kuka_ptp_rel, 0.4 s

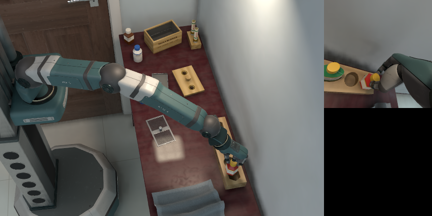R joints 25 68 48 27 -3, 769 -313 904, -2 -3 -100, 93 -38 -1, 11, tips 16 28 124, 15 64 125, 6 44 64. Torso joints 661. Base. Camera 429 -1009 2255, 6 58 -81, 99 -10 0

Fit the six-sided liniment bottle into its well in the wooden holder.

PTP_REL {A1 0.44, A2 3.87, A3 -6.99, A4 3.07, A5 0.21}
GRIP(0.0)
SET_middle({middle_x 0.1, middle_y 1.0, middle_z -1.6})
